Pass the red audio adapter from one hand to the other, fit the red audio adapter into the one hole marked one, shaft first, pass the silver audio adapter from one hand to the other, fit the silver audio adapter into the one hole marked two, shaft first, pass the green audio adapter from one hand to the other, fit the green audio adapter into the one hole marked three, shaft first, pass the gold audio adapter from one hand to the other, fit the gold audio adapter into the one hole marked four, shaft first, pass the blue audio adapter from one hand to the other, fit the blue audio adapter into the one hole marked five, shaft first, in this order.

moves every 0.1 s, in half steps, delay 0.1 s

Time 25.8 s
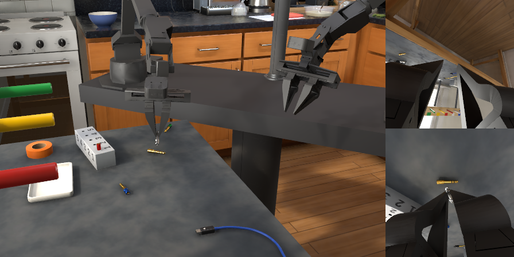C524 R480600457493598482600508502006 L557584462453576456571504430023

R522482457476540509500
R522482457474540508500
R524482458472542507500
R526482459472540507500
R526482459472538504500
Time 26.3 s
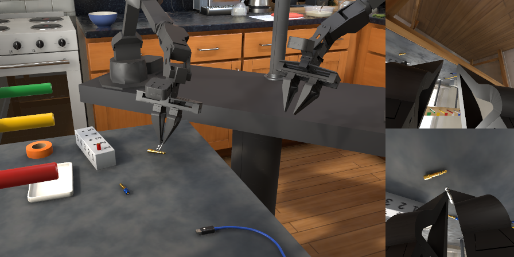C524 R483601451478594474594513470006 L557584462453576456571504430023

R526482459469538504500
R523482460466538502500
R523484460466538502500
R523486462467534500500
R521492466470528500500
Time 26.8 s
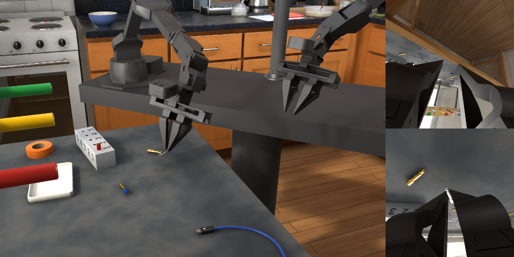C524 R487603445466588466581509442006 L557584462453576456571504430023

R518502473476520499500
R513514480
R509518484488504499500
R510514487
R508502489
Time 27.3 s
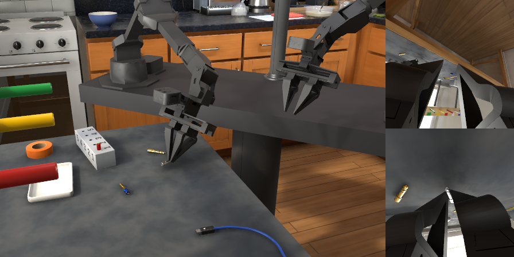C524 R488608442460583462572502430006 L557584462453576456571504430023

hold
hold
hold
R506480492495500496515
R507468490
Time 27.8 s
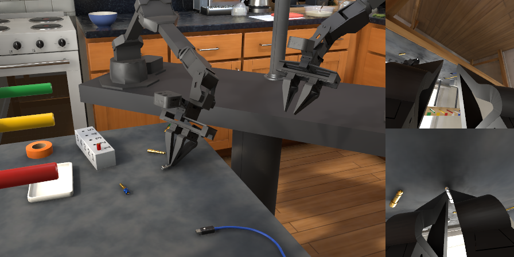C524 R489609441460583460572501431006 L557584462453576456571504430023

R506466489492500497500
R503462492
R510440497
R514414505495498496500 L491482496
R508388519499498494500 L467490490499498502500
R500370530503496490500 L439498484498498499500
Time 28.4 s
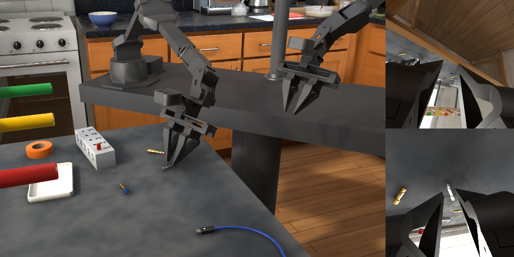C524 R489607442460583461572502430021 L557584462453576456571504430023

R487368550511494486500 L404506475498496496500
R472372567519492482503 L380510470498496496500
R460376580525490476500 L365510467498494496500
R453380587526490472500 L359510465
R452382591523488470500 L359510465
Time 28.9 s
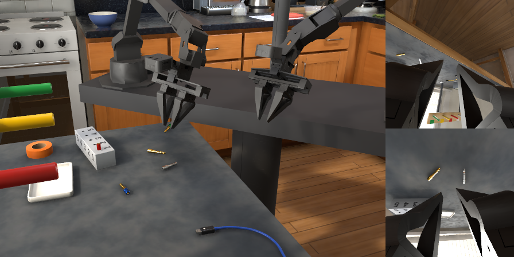C524 R486589455470591472577505436024 L538588458458578454572499431023

R455386594520488467500 L358508463
R459388594515486464500 L356506465
R461390596512486461503 L355504464501500508500
R461390596507488460500 L355502464502500511500
R461394596504488461504 L358500463501502516500
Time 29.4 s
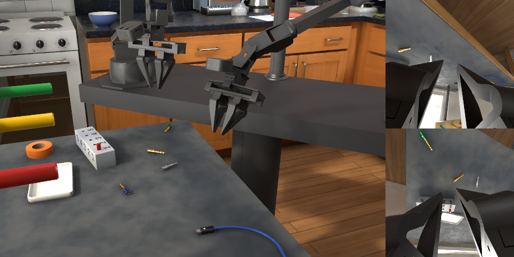C524 R477572474493599486583498445027 L511594452458579455572498431023

R467404585499490464500 L375496467502500517500
R473420570496492469500 L397492471502500517500
R484442545496494479500 L430484477500500513500
hold
L477472490498500509500
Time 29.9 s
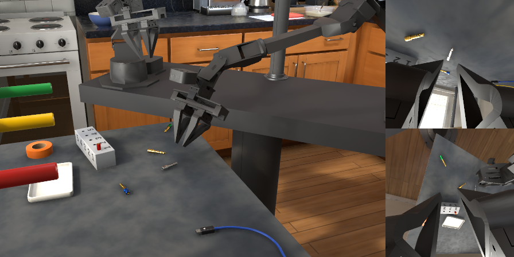C524 R472559487514598488585482450028 L492599448453577456571504430023

R500480507
hold
R498480503494500498500 L489472492
L485484484498498506500
L479498474495498506500
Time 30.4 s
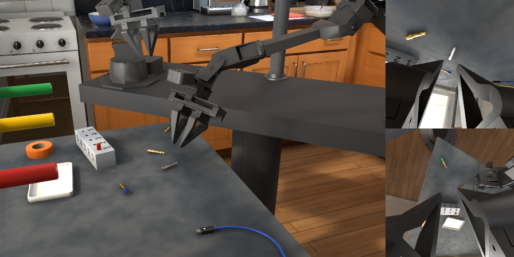C524 R472558488515598489585482450028 L491599448453576456571504430023

L474512465494496505500
L473516462492496504500
L474512465
L478504473
L479494482497500508500
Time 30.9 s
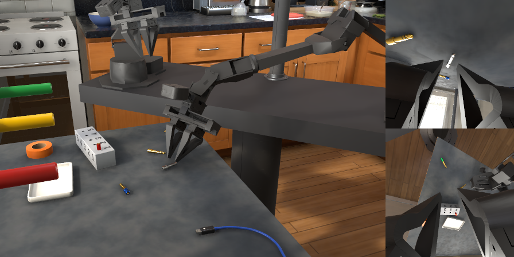C524 R472558488515598489585482450028 L488607444454576453572501431023

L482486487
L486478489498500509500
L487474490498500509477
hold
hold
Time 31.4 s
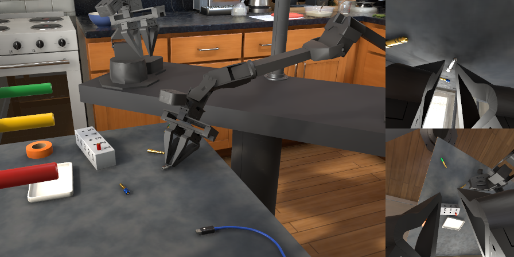C524 R472558488515598489584482450028 L486609443453575453572502431005

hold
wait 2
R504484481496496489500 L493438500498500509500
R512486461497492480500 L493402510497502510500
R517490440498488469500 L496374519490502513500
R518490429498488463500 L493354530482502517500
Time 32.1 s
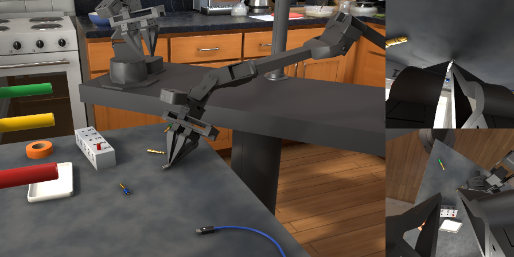C524 R473559486521597490585477452028 L487607443453575453572501431005

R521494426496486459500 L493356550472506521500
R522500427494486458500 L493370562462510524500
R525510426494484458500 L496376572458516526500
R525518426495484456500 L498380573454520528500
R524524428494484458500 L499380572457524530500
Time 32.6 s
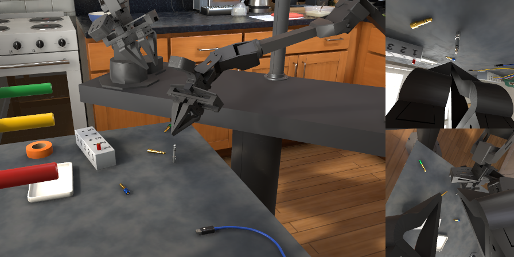C524 R477563473546589494581456462028 L488591451445560441570494429000

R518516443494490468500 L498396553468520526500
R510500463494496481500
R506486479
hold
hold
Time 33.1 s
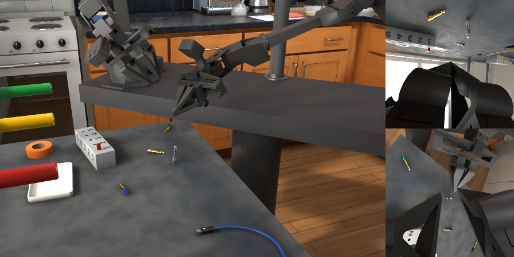C524 R480568466560580498575443465028 L488584459435545439563488424000

R502478497 L493464500500500507500
hold
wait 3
R500478497494502498500 L494466498499500504510
R488478493489510492500 L498474489499500494506
R473480490484520485500 L502484477498500483504
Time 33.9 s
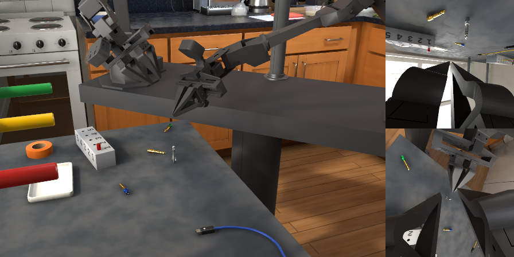C524 R480568466560580497574443465028 L489585459435546439563487424010

R459480484477530480500 L505488464499500474500
R450480480474538481500 L509492452501500468504
R448484479474542481500 L510494447506502465500
R450488480473544482500 L510492450509506464504
R450488480472546487500 L508492456512512467500
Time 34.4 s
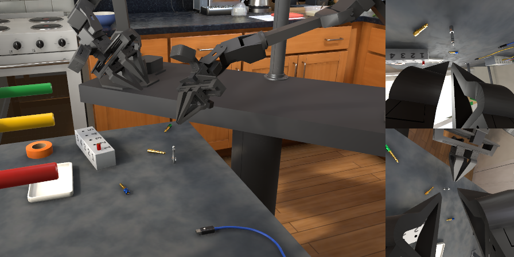C524 R472571463566571476559431458028 L491588454446560440555471422008

R448490479473546490500 L508492459516516469500
R448488479475544494500 L507490460519520472500
R452488481478540496500 L507490460520522473504
R465482486484530498500 L507490460522526477500
R479476492 L507490460522530481500
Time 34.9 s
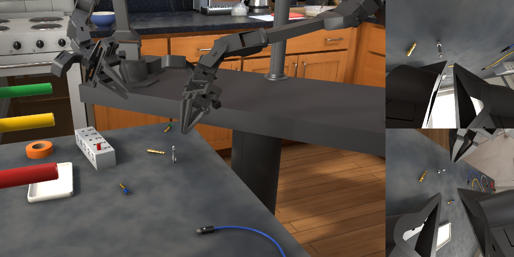C524 R463575460559563450543423453028 L494591447457578454534467412012

L506490462524532485500
L503488462524534491504
L505488464525536494500
L504488465524538498500
L502486467523538502500
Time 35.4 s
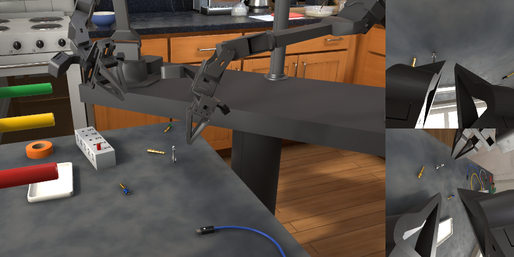C524 R462575459556563446540422452028 L497595441461589478505479402016

L502486467522538507503
L501484468522540511500
L502484467522540514500
L501484466521538518500
L502482467520536523504
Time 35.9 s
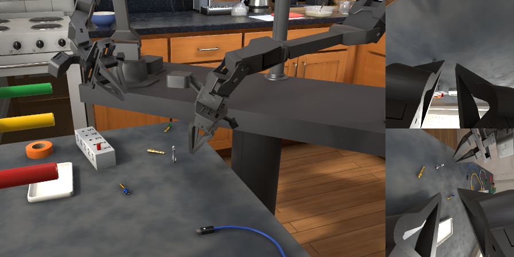C524 R462575459556563446540422452028 L500598436458591505475494403019

L501482468520536527500
L500482470517534530500
L497480470514532531500
L496478472512526531500
L496474479508516523500
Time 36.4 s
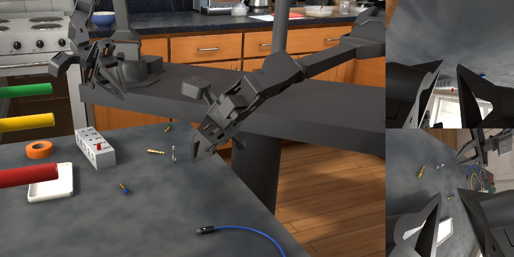C524 R462575459556563446540422452028 L502600431450582528451500413023

L494472485
hold
hold
R508478493496498499500 L489458494496492502500
R516484489500492497500 L490448493495480496500
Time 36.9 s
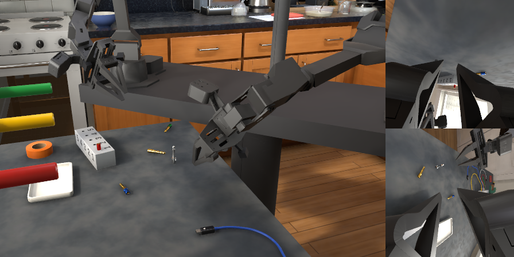C524 R462575459556563446540422452028 L502601429447578533448500415023

R521486488501488496500 L491444488494468491500
R525486484501486496500 L490438490491462488500
R523482482501486496500 L493438490491460488500
R524480481502484494500 L495442486490458490500
R524480481504484495500 L496446482489458492500
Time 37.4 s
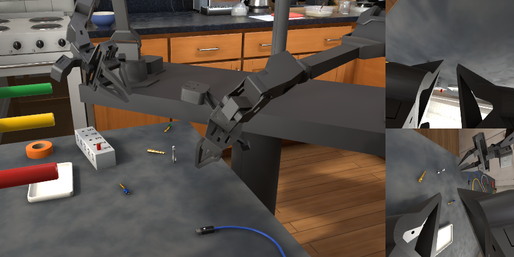C524 R465576458562563453542423452028 L503601427451585520470506405023

R524480481504484495500 L496444479489456494500
R526478482502484497500 L497444480488454496500
R526478482502482497500 L496444482488454496500
R526478482501482498500 L496444482487454500500
R526480482501482498500 L496444482486456502500
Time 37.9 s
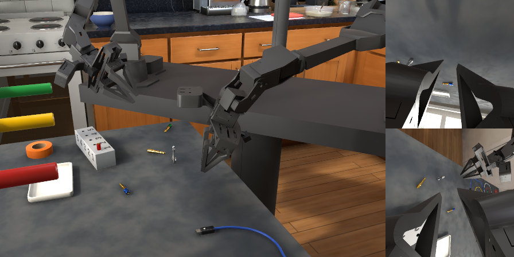C524 R469576456568564464545425452028 L505601422458591501504503400023

R526480482501482498500 L494444481486454505500
R526480482501482498500 L496442479485454506500
R526478482503482500500 L496442479486454509500
R525478484503482500500 L496442482484456511500
R525478484502482501500 L496442482485456514500
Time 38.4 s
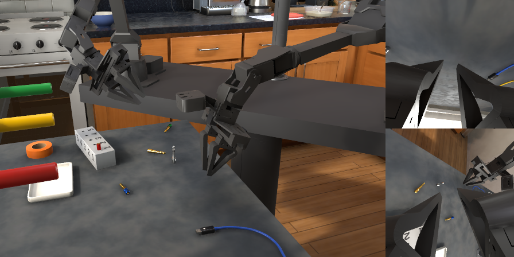C524 R473576454572565475550427454028 L507601418464591482538496407023

R523478482502482501500 L497442480484456518500
R524478481502482501500 L496442479483456520500
R526478482500482503500 L496442479483456522500
R526480485500482503500 L496442479482456524500
R526480485499482504500 L494440481482458527500
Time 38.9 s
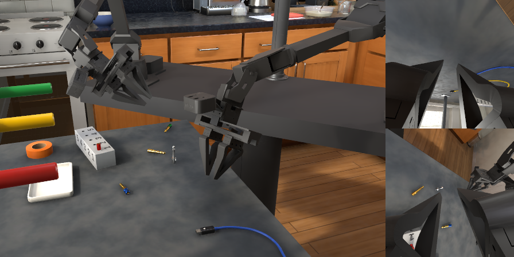C524 R477576452574566487556429456028 L509600414468587463567493426023

R524478485499484504500 L494440481484460528500
R521478486498486503500 L494440481483464530500
R520476487498488503500 L494442481484466531500
R517476488498488503500 L494442481486472529500
L491442488488482523500
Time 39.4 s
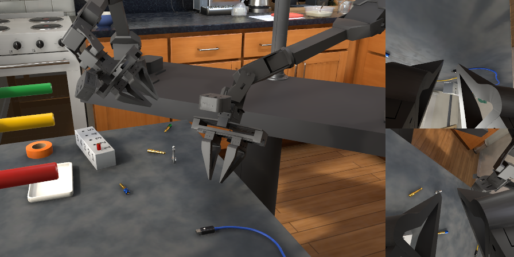C524 R480576451572569496562432460028 L510600410470579447586499449023

R512478491
R508478493
hold
R503476492494502498500 L484442508
R493466490492510491500 L478436526497506510500
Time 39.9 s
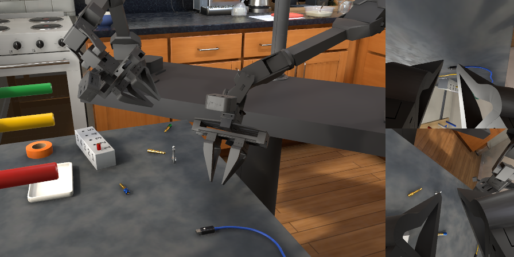C524 R481576450572569498564433461028 L511600408470576443589501455023

R482458487488520483500 L470426550498512509500
R470456483487530478500 L457414585497520510500
R461448478484538475500 L442406614496526509500
R460450477485542474500 L431404633496530512500
R464454478484542475500 L425410641496532512500
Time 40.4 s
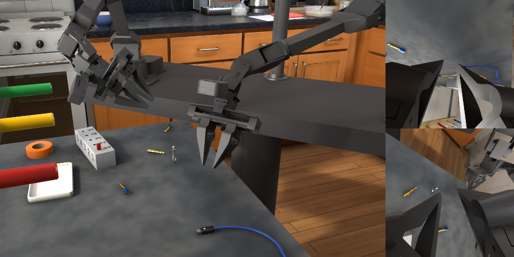C524 R477576448578561485549426454028 L506595420465576446585502447023

R467456478485544476500 L425438637497532510500
R467456478486544479500 L429464629497530508500
R466456479486544482500 L438482616498528506500
R467456480488540486500 L449498599498524503500
R474458485490530490500 L462492567
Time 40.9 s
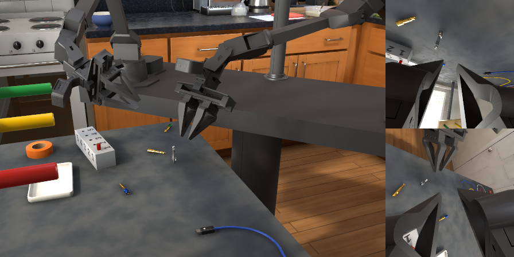C524 R471575445577549460524419447028 L495593446454576454572501431023

L474480535
hold
hold
L482480491
L478488483
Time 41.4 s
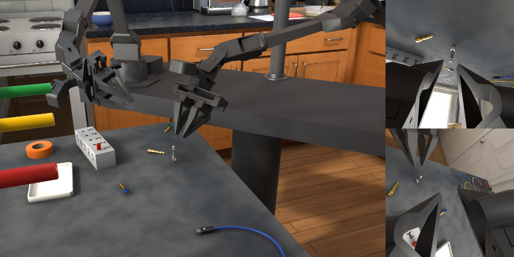C524 R469575443575547452516418445028 L492595452452576456569501428023

L472500477498500509500
L473504472498500509500
L474502471
L476498475
L478490479
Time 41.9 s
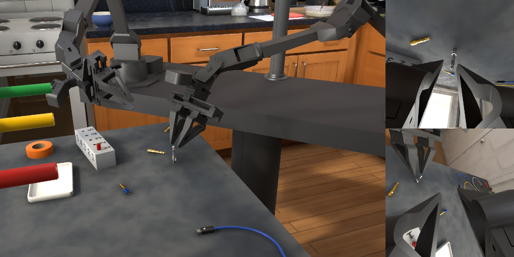C524 R469575443575547452516418445028 L489600449452575456569501427023

L483484482498500506500
hold
hold
hold
L489470492500500507477
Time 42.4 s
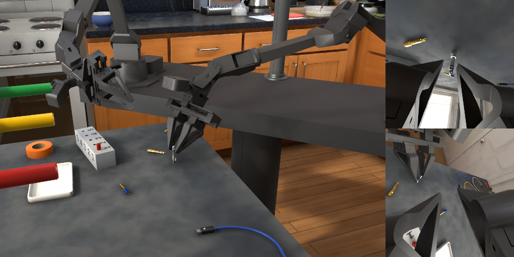C524 R469575443575547452516418445028 L488603448452575456569501427023

hold
hold
L489470492498500506500
hold
hold
R501460496 L493434500500500507500
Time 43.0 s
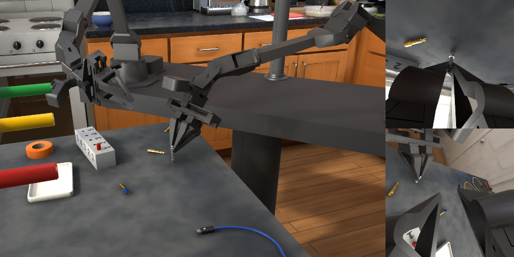C524 R469575443575547452516418445028 L488603448452576456569502427005

R505460496491502498500 L495402506500500510500
R507460498491504498500 L493378502506496515500
R507460498491506498500 L488362496513492522500
L484378491522488527500
R507460498490504497500 L480396483530482533500
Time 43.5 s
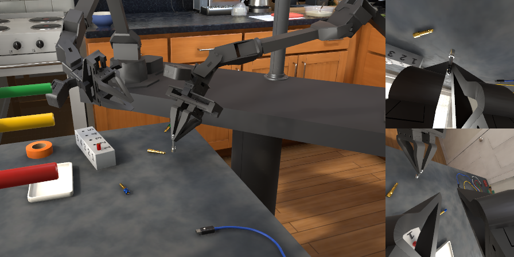C524 R469575443574546450514418445028 L489595449451577458570506429005

R506460499490504497500 L478406476536478535500
R506460499490506497500 L476412475539476534500
R504458498491506498500 L477414478539476534500
R506460499491508498500 L476416482539478534500
R506460499491508498500 L476418485540478533500
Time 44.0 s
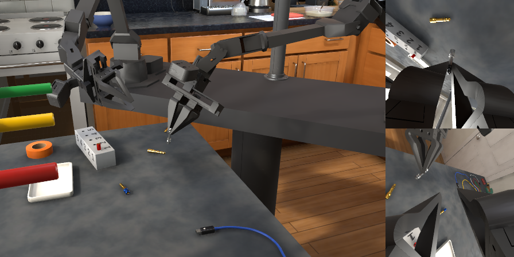C524 R469575443572545447511417445028 L487591447446579471577532445005

R507462498491508498500 L478420483540478533500
R505460496491506498500 L479436482540476530500
R505460496491506498500 L480452480541476526500
R504460498491508498500 L482454481541476526500
R504460498491508498500 L482458481542476524500
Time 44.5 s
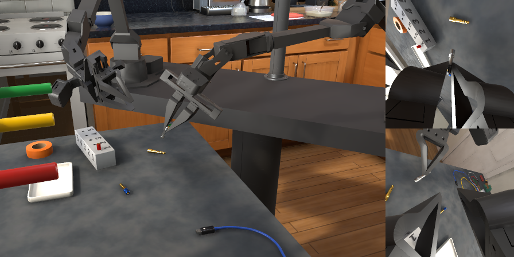C524 R469575443570544444507417445028 L485589445440578485578554470005

R506460499491508498500 L482460481542476524500
R506462499491508498500 L482458481542476524500
R504462498491508498500 L480454480542476524500
R504462498491508498500 L480452480542476524500
R504462498491506498500 L480452480542476524500
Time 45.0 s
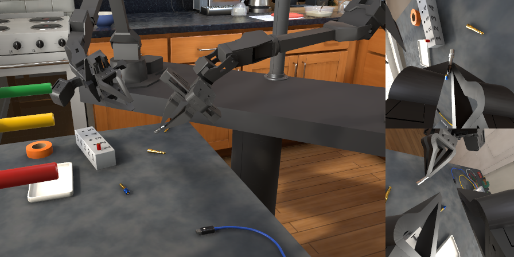C524 R469575443567543439503417445028 L483587443433574497574567500005

R506462499491506498500 L480450480542476524500
R506462499491508498500 L482452481542474524500
R507460498491508498500 L484456481543474522500
R507460498491508498500 L486462482544476521500
R504460498491508498500 L490470483545476516500
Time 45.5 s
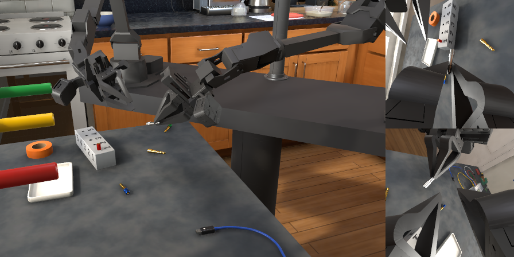C524 R469575443564542436499417445028 L480584442424565506563571532005

L490472480545476516500
R503462500493506500500 L490470480545476516500
R504464498493506500500 L489466482545476516500
R506462499493506500500 L487464480545476516500
L487464480545476516500
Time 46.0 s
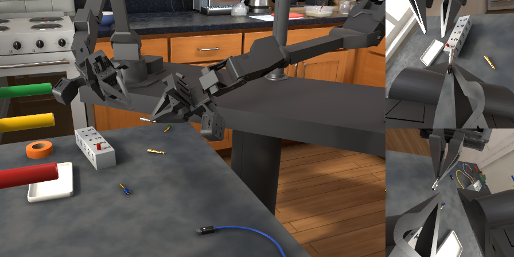C524 R469575443561542433496417445028 L478582440418555513551561561005

R506462499491504498500 L487464480544476518500
R506462499491504498500 L487462480542478517500
R506462499493506500500 L490464480539480514500
R506462499 L493468482529486512500
L496470485516490509500
